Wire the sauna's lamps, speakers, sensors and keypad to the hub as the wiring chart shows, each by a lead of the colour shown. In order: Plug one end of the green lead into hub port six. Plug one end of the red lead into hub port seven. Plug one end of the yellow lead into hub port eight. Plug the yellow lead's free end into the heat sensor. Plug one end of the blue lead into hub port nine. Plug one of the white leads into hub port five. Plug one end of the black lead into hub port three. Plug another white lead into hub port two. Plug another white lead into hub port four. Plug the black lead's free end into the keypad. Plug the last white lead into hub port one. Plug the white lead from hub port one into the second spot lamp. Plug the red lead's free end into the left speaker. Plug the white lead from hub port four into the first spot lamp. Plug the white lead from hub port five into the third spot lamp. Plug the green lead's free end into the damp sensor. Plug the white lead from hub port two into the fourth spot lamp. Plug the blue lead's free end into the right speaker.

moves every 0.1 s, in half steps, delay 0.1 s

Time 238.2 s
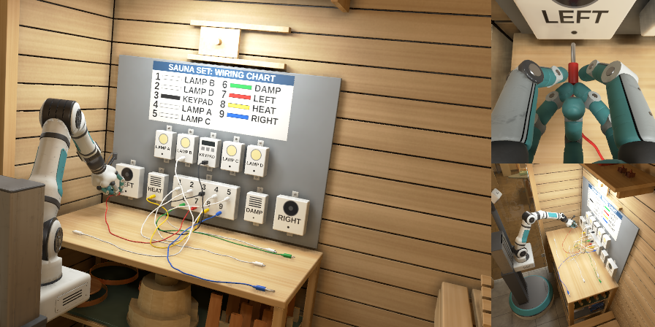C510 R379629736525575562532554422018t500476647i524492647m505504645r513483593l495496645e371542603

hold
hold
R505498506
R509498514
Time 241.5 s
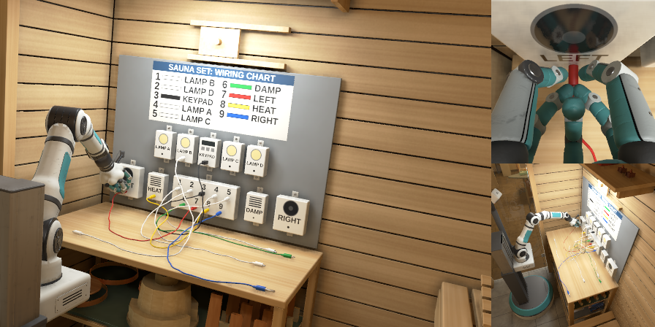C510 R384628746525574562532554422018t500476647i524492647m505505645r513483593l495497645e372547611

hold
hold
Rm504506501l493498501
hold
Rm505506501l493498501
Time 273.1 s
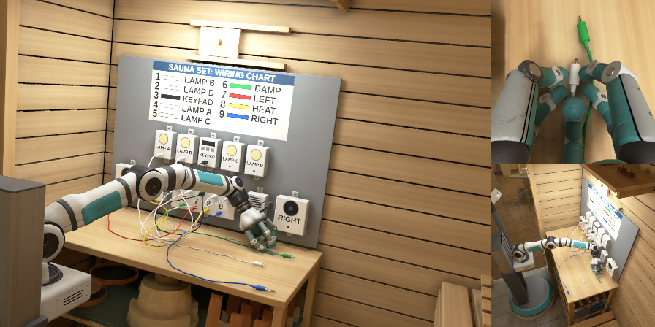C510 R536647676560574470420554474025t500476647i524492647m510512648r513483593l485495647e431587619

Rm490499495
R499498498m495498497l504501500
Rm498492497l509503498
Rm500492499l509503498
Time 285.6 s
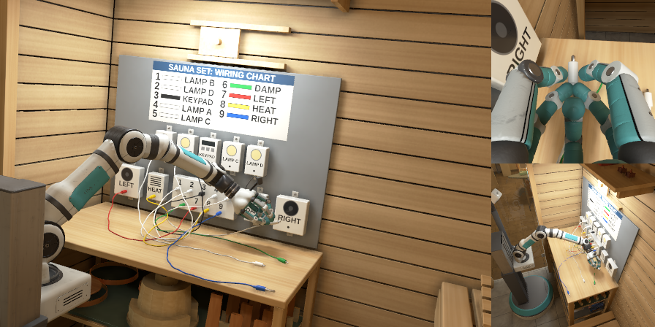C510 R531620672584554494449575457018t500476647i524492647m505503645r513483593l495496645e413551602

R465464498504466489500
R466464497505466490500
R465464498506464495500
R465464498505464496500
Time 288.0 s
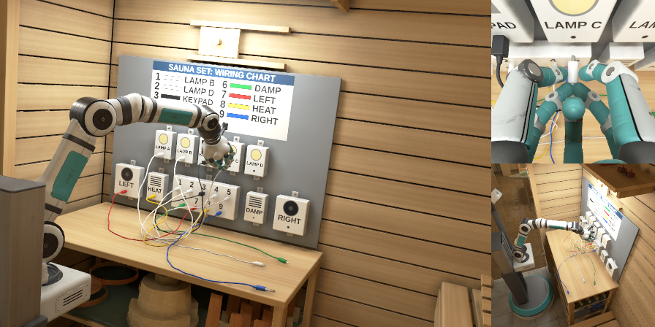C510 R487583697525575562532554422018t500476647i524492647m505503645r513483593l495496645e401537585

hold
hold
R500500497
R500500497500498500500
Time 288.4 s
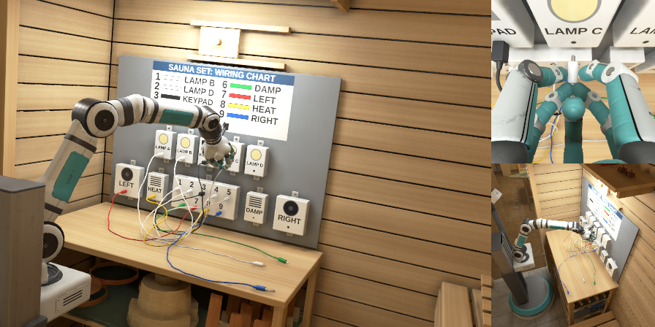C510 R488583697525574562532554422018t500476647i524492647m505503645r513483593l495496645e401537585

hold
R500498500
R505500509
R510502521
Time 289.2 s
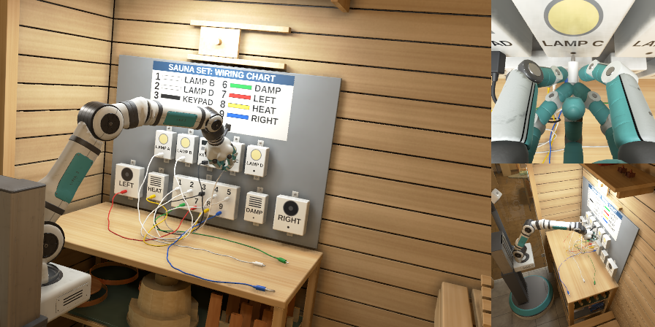C510 R490583702525574562533554423018t500476647i524492647m505503645r513483593l495496645e404540588

R501496504
R501496504
R501496502
hold
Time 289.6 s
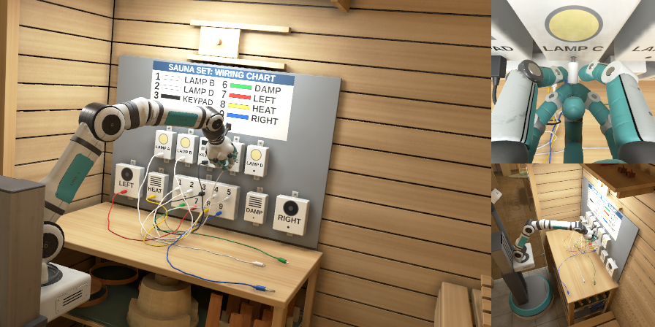C510 R490583702525574562533554423018t500476647i524492647m504504645r513483593l494497645e404540589

hold
R501496502
R503492503
R501490504
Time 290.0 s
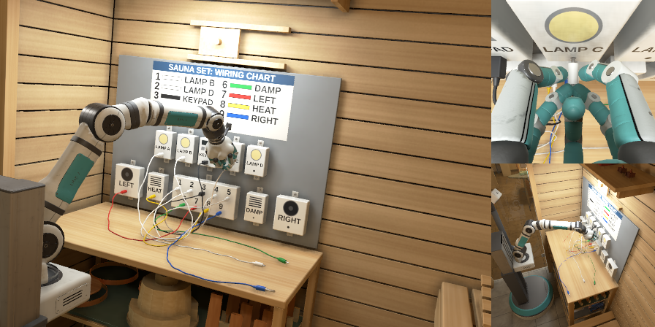C510 R490583702524574562533554422018t500476647i524492647m504505645r513483593l494498645e405541590

R501490504503500497500
R501494504513500494500
R500498503526500491500
R500500500529500488500
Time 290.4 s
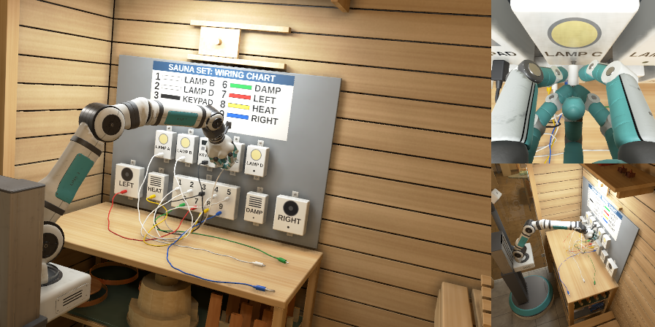C510 R490581703526570567534558426019t500476647i524492647m502506645r513483593l492499646e403539587

R501500502528502490500
R504500505519502492500
R506500508
R508498512
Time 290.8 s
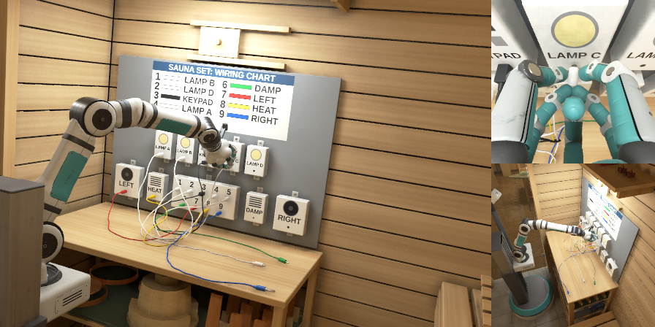C510 R490581703531556577538567436019t500476647i524492647m502507645r513483593l492498646e400536583

R509498514
R509498516
R509500516
R507500515
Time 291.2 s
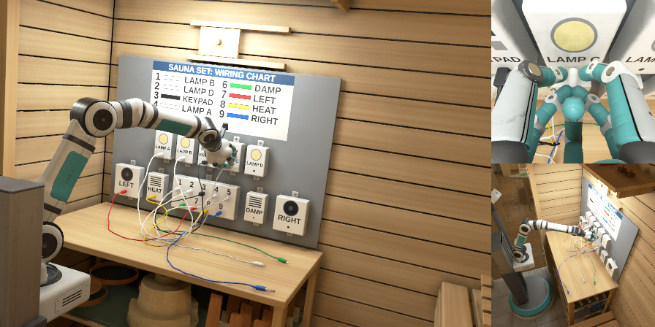C510 R491581704531556577538567436019t500476647i524492647m502508645r513483593l491499646e401537584

R506502516
R503504510
R501506502
R499506496
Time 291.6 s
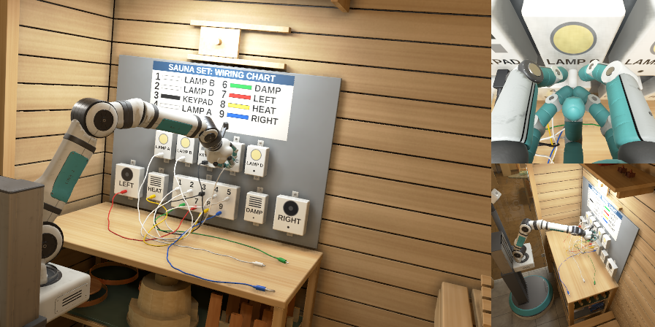C510 R491581704531556577538567436020t500476647i524492647m502508645r513483593l492500645e400537584

R498504494
R498502494l509504494
Rm492493493l508505494
hold
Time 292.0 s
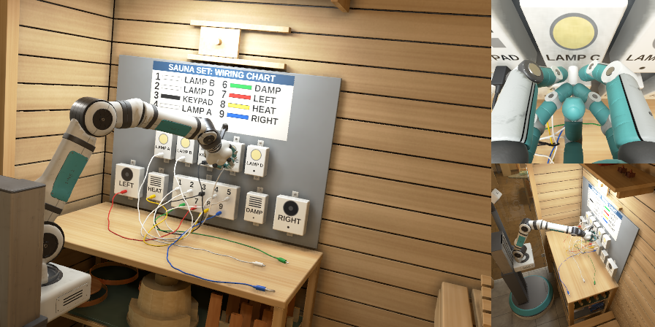C510 R490582704531556577538567436019t500476647i524492647m505504645r513483593l494496645e400536583

Rm492493493
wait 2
Rm504506501l493498501
hold
Rm504506501l493498501
Rm505507501l492498501
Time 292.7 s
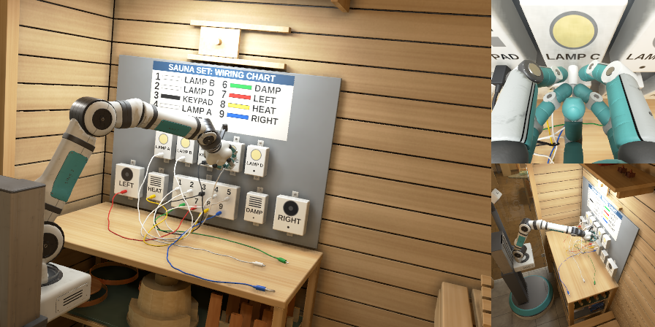C510 R490582703531556577538567436022t500476647i524492647m508508645r513483593l490495645e400536583

Rm503505501l495499501
Rm501503501l497500501
Rm499501501l500501501
Rm499500501
hold
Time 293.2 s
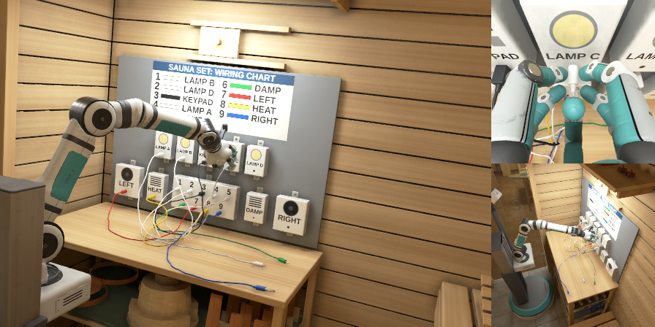C510 R490582703531556577538567436025t500476647i524492647m510514647r513483593l485494647e400536583

Rl500501500
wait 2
R495480475502502499500
R493462451503506497500
R503458435509514498500
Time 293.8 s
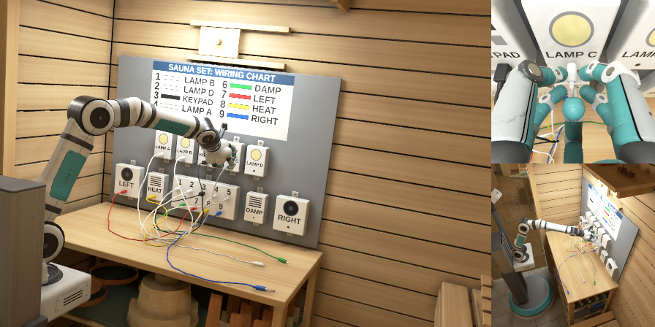C510 R490578699533555577537567436025t500476647i524492647m510513647r513483593l485495647e396534579

R517470433516520500500
R531484437520526499500
R539494446520530499500
R544502453518532500500
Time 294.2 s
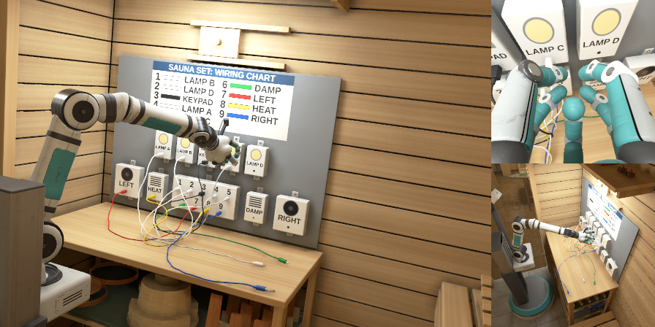C510 R498574684550543575524577441025t500476647i524492647m510513647r513483593l484495647e390531571

R545510457516532500500
R544516463516534500500
R543520467513534500500
R535518473510528499500
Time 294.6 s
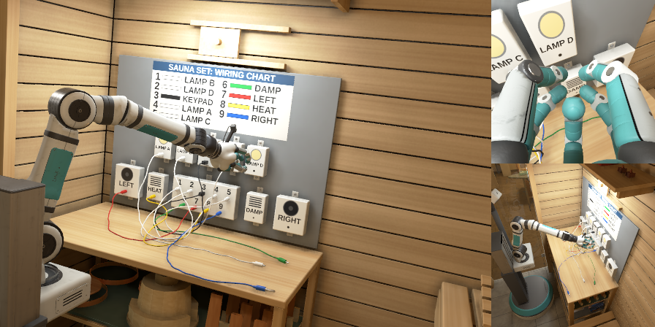C510 R507577677566536566511582445025t500476647i524492647m510513647r513483593l484495647e390531571

R527516480507522499500
R524516482506522500500
R529518481507526502500
R536524480505532503500
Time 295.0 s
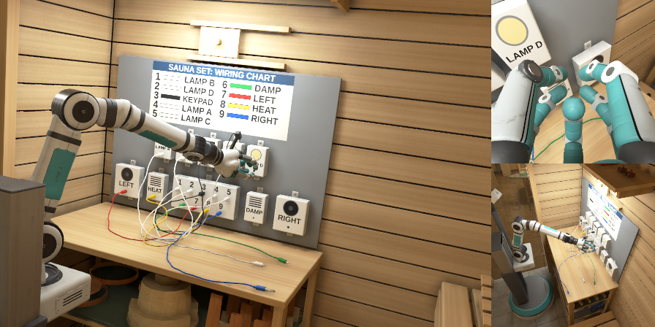C510 R515581672578533553499586449025t500476647i524492647m510513647r513483593l484495647e392532573

R540528479504534505500
R539532480502536506500
R534532482502536506500
R531536484501536507500
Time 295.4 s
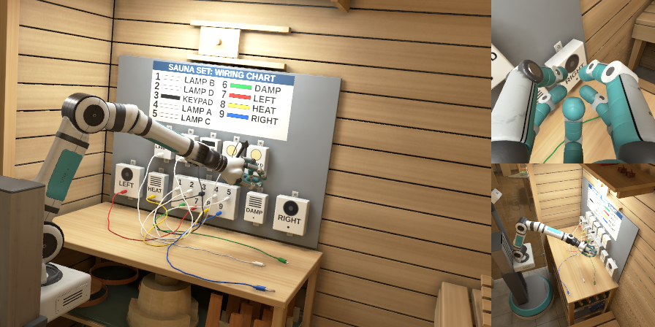C510 R523589668588536531481586453025t500476647i524492647m510513647r513483593l484495647e398535580

R530540485499536508500
R528542490498534510500
R523544491499534511500
R519546492498534513500
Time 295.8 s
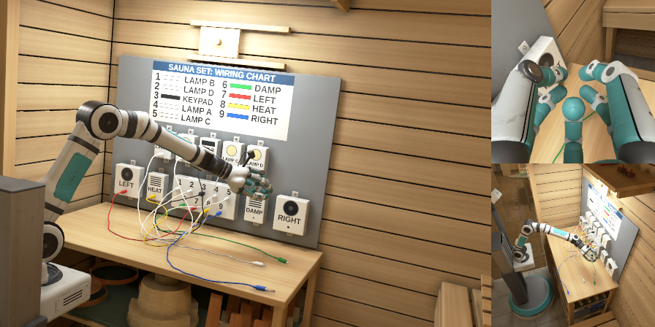C510 R529599665589544507462583459025t500476647i524492647m510513647r513483593l484495647e405540589

R516548494496534514500
R513550497497532515500
R513552497499532517500
R513552497500532518500
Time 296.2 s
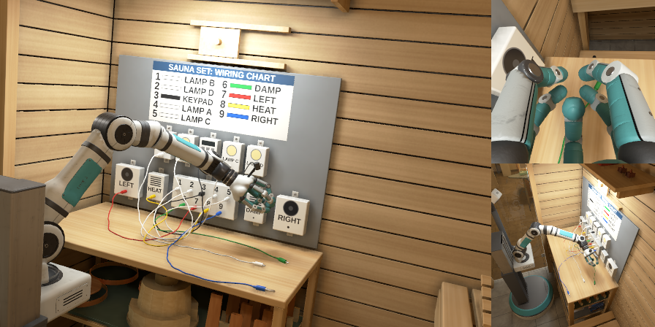C510 R532610664583554487445577468025t500476647i524492647m510513647r513483593l484495647e413549599

R510556499501530520500
R507558499500528521500
R504560499501528523500
R504564499504528523500
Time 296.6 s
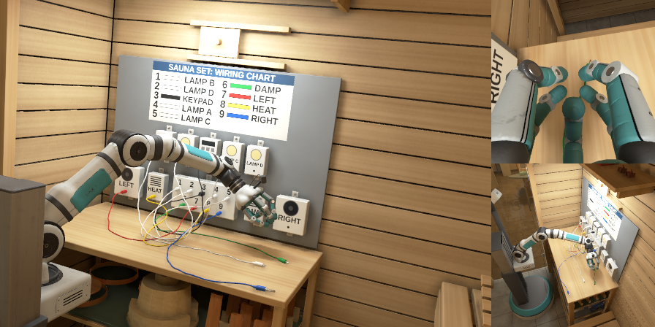C510 R533623664569566470428567483025t500476647i524492647m510513647r513483593l484495647e422563609

R504562499501522520500
R503554500500514516500
R500534500499506508500
R499512498500502503500
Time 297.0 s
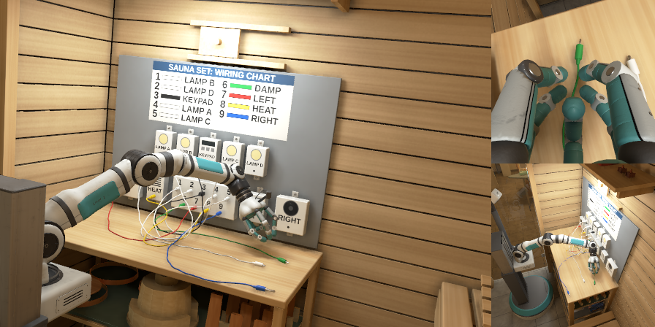C510 R534636664556574463419558492025t500476647i524492647m510513647r513483593l484495647e429576614

hold
hold
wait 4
R499496498
hold
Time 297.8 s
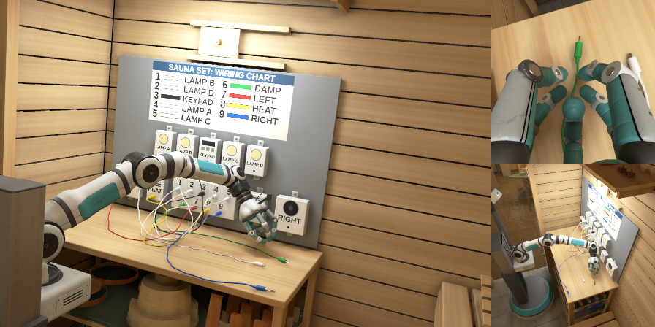C510 R534636664556574463419557492025t500476647i524492647m510513647r513483593l484495647e429576614

hold
R502500496
R517510480
R536520465
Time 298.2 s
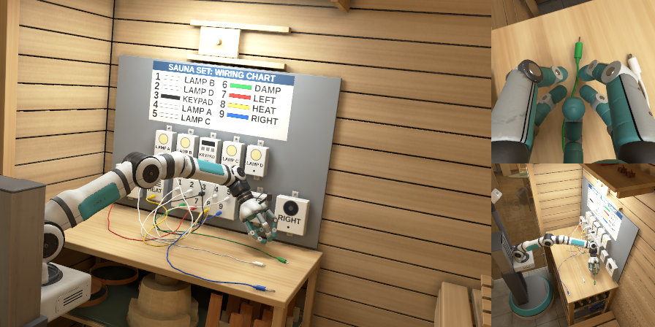C510 R536637663556574463419558492025t500476647i524492647m510513647r513483593l484495647e430576614

R540524461500502500500
R536526465
R525530477502502499500
R514532486
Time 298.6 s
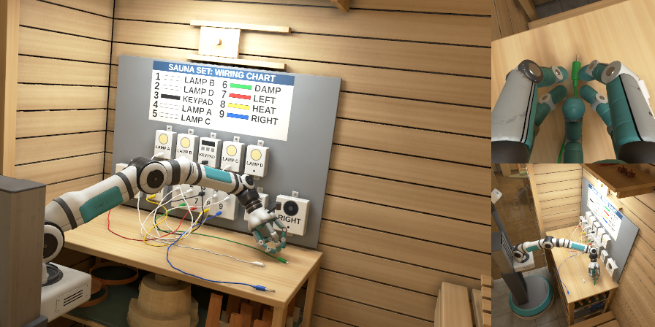C510 R544643656555574462418557493025t500476647i524492647m510513647r513483593l484495647e434580611

R505524493
R500512497
hold
hold
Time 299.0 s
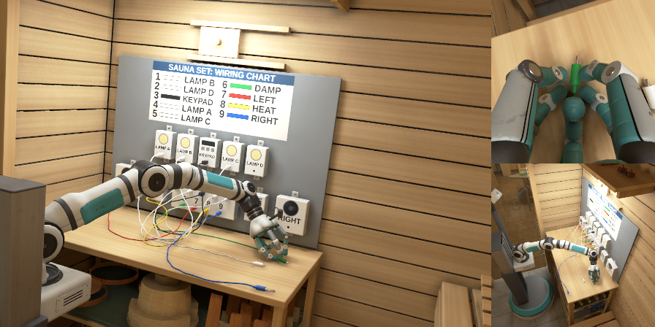C510 R545647655556574463419558494025t500476647i524492647m510513647r513483593l484495647e435581612

R499498498
hold
Rm499499500l507502500
Rm495494499l509503498
Rl510503497
Rm494492498l509503496
Rm493491495l507502497
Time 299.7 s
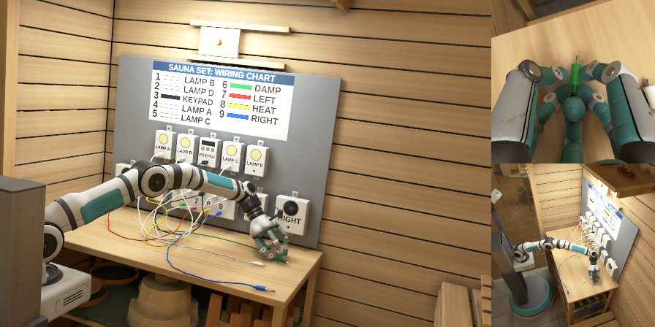C510 R545647655556574463419558494022t500476647i524492647m506509646r513483593l493497645e435581612

Rm492490494l509504495
Rm494492494l511505492
Rl512506491
Rl512507490
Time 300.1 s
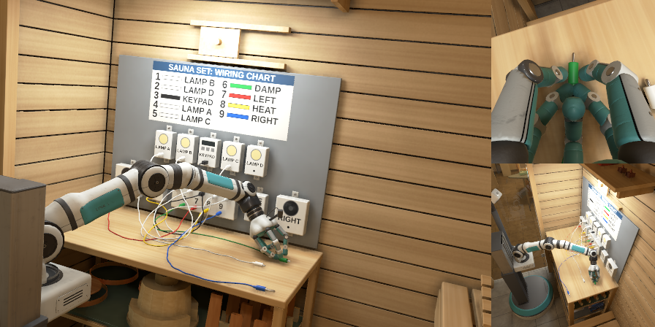C510 R545647655556574463419558494018t500476647i524492647m505504645r513483593l495497645e435581612

Rl513509490
Rl513510489
hold
hold
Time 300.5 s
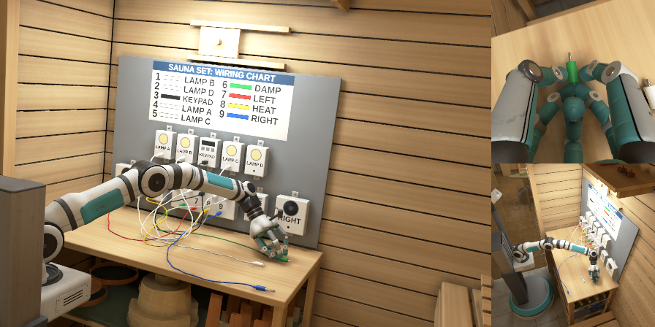C510 R545647655556574463419558494020t500476647i524492647m507504646r513483593l497500643e435581612

hold
Rm489493492l508498494
Rl507497495
Rl507498495
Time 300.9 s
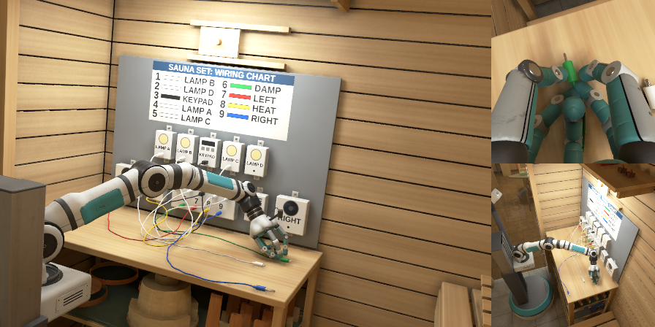C510 R545647655556574463419558494020t500476647i524492647m509503645r513483593l499503640e435581612

Rl507500494
Rm488495492l508500493
hold
Rm489495492l509500492
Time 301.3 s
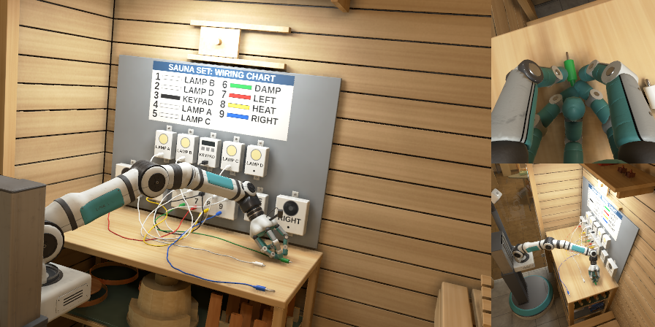C510 R545647655556574463419558494020t500476647i524492647m508501644r513483593l499502639e435581612

Rm488494492
Rm488494492
Rm488494492l509501493
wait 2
Rm501512503l487494508
hold
Rm501511503l487494507
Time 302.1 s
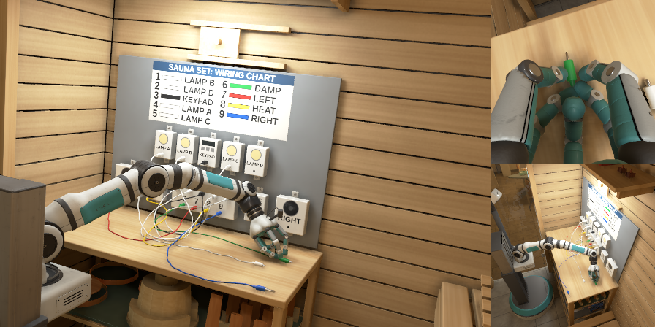C510 R545647655556574463419558494022t500476647i524492647m508508645r513483593l491498644e435581612

hold
hold
hold
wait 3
R497476497
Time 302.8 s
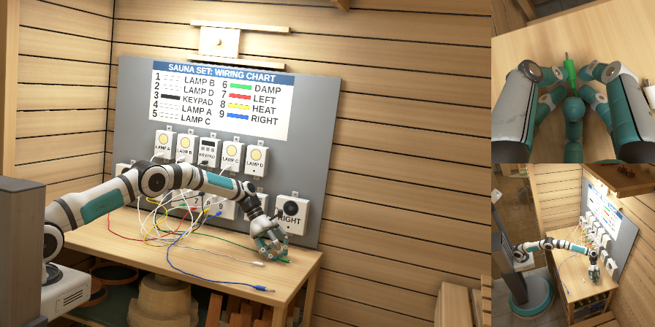C510 R545647655556574463419558494025t500476647i524492647m510513646r513483593l484495646e435581612

R496458495
R499466496497490503500
R503490495493478504500
R506500495493472504500
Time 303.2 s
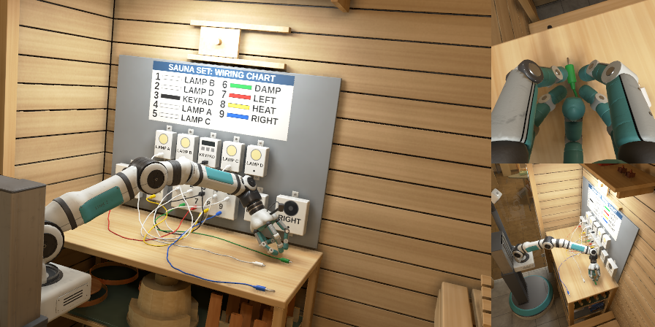C510 R545641655557574464418557488025t500476647i524492647m510513646r513483593l484495646e434577610

R506500495495474504500
R503508497497484503500
R499518498
R497522500
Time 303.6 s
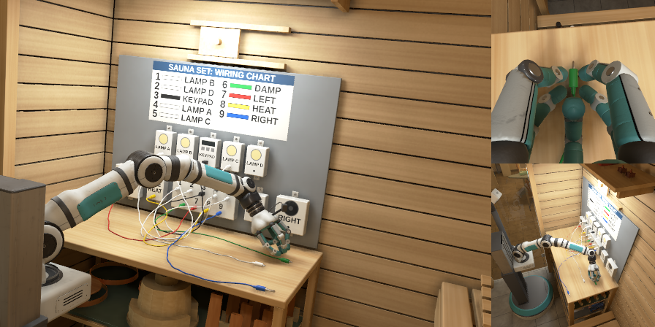C510 R546644654560574470420554474025t500476647i524492647m510513646r513483593l484495646e433574608

R499520498
R499512498
hold
hold
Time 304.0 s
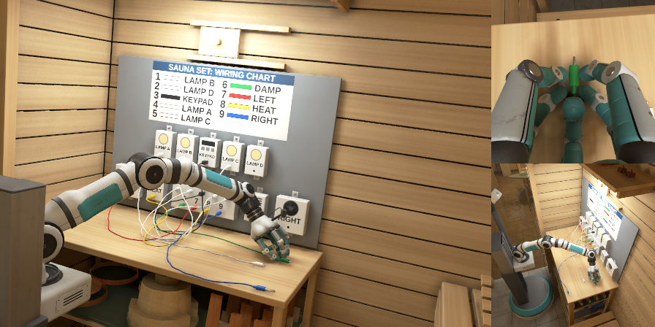C510 R546647654560574470420554474025t500476647i524492647m510513646r513483593l484495646e434575608

Rm495494500l507502500
Rm495493498l508502499
Rm494492497l509503498
Rm495493496l509503496
Rm494492496l511504495
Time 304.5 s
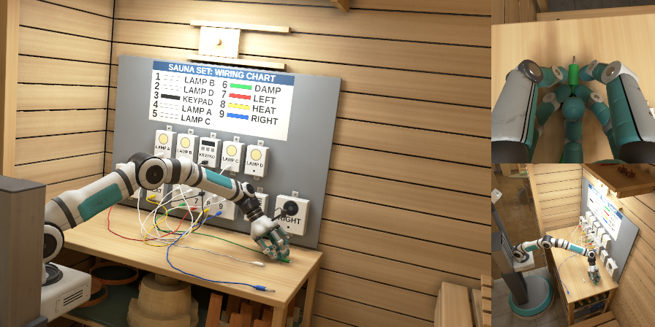C510 R546647654560574470420554474019t500476647i524492647m505506645r513483593l492497646e434575608

Rm492491494l513505493
Rm491490492l513506491
Rm488490490l514507490
Rm487491490l513508490
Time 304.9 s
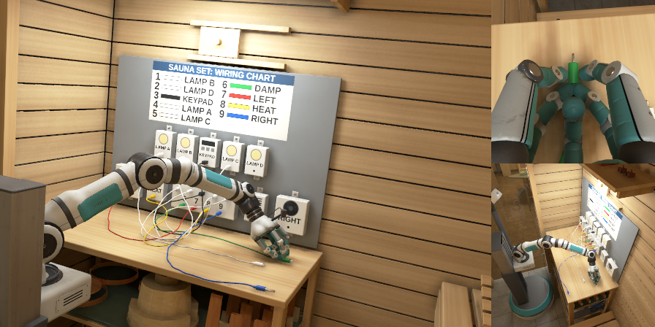C510 R546647654560574470420554474018t500476647i524492647m505504645r513483593l495497645e434575608

Rm486491490l512509490
hold
hold
Rm493492493l509504493
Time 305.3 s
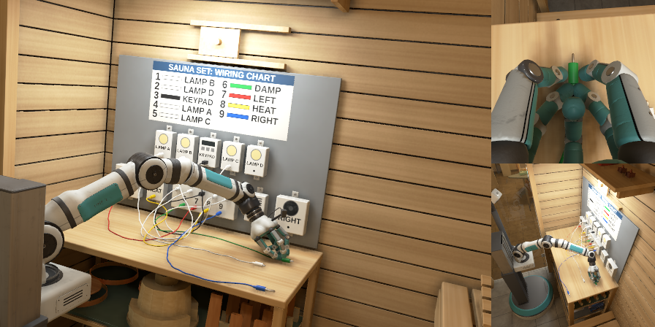C510 R546647654560574470420554474018t500476647i524492647m504504646r513483593l495497645e434575608

hold
hold
hold
Rl509506493
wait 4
R496476498503500497500
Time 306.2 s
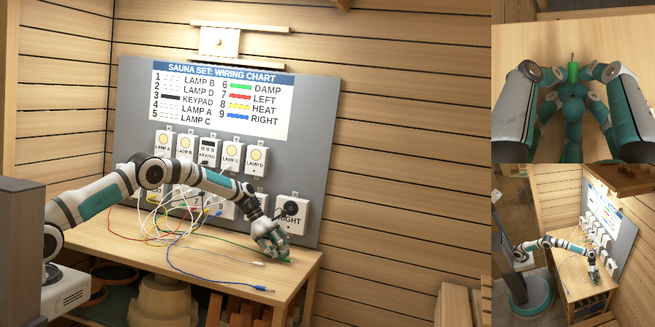C510 R546647654560574470420554474018t500476647i524492647m505503645r513483593l495496645e434575608

R496454498503498495500
R492442499501490489500
R490446501497480484500
R488450502496474480500
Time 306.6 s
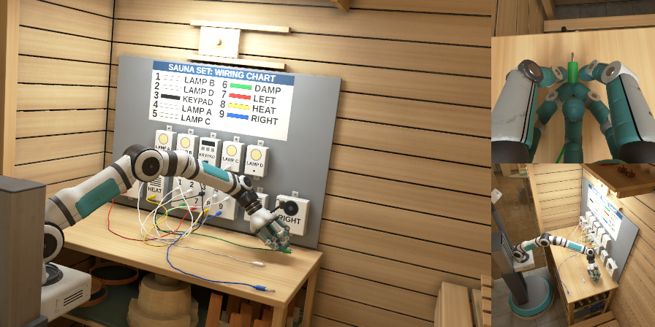C510 R545636655568569476427560468018t500476647i524492647m505503645r513483593l495496645e429566605

R487458503497472481500
R484464503497470484500
R483466504498468486500
R481468506500468487500
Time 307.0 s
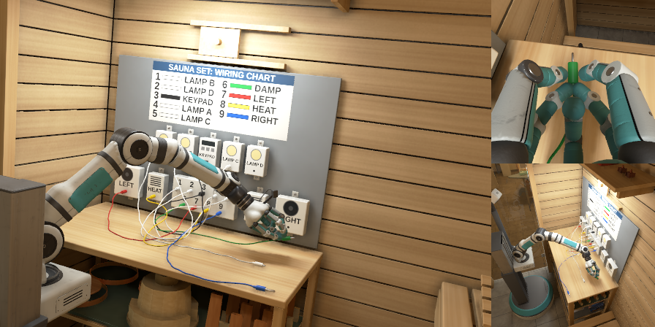C510 R543628656580559492445568452018t500476647i524492647m505503645r513483593l495496645e421554598

R478472505500468487500
R477476507499466490500
R477478509502464493500
R477480509500464494500
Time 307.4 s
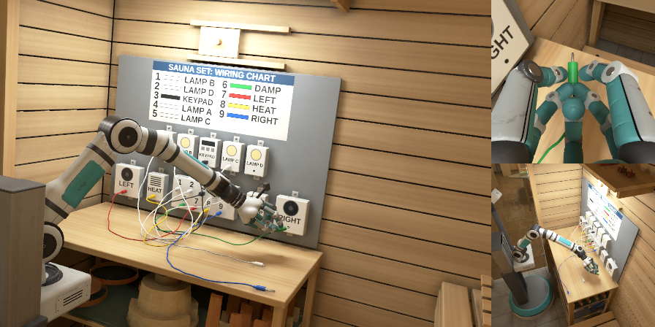C510 R537622660584552516467572439018t500476647i524492647m505503645r513483593l495496645e415546591

R474482509502466496500
R473486512502466499500
R473492512500464500500
R473496512498464501500
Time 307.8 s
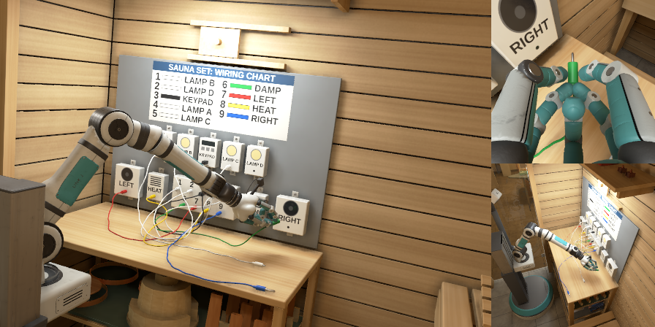C510 R532620663578551535483572433018t500476647i524492647m505503645r513483593l495496645e411541585

R472496513497466503500
R472500513497466505500
R472502513495466507500
R473502515494466508500
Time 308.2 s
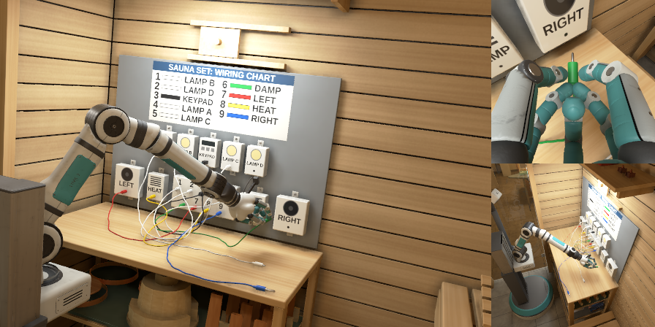C510 R526620667565555552499570428018t500476647i524492647m505503645r513483593l495496645e410540582

R473504515492466509500
R473508515489468509500
R474506519488468508500
R474506522486468509500
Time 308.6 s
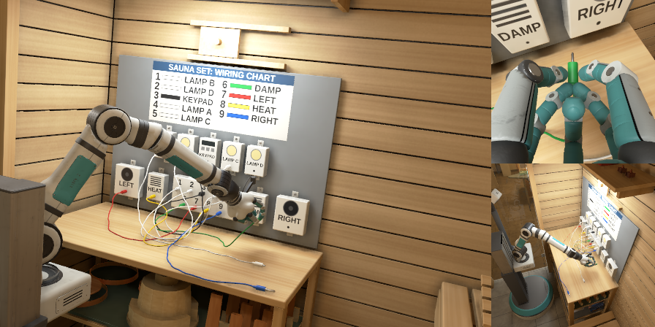C510 R519622671547563562513564424018t500476647i524492647m505503645r513483593l495496645e412541582

R477508525486468509500
R481510530485470507500
R487510537484472506500
R495514546490478503500
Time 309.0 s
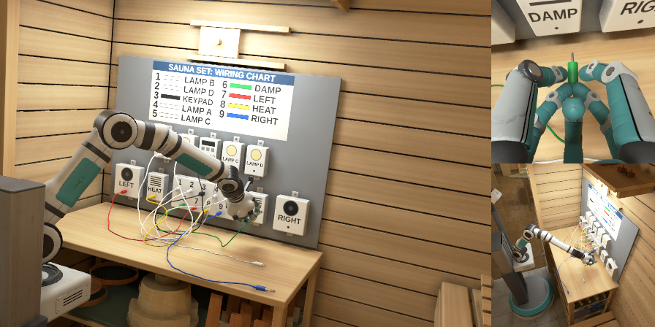C510 R515625678529573562528556422018t500476647i524492647m505503645r513483593l495496645e417545586

R503516550496486501500
R504510533
hold
hold
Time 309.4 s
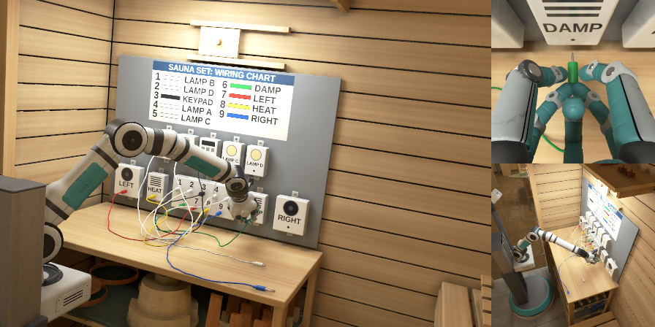C510 R515628685525574562532554422018t500476647i524492647m505503645r513483593l495496645e421549590

hold
hold
R503498510
R510496521
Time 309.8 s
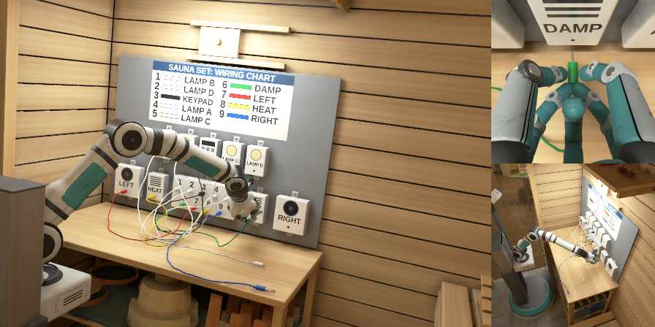C510 R516627687525574562532554422018t500476647i524492647m505503645r513483593l495496645e421550591

R508496519
R505496512
R502496506
R501496504
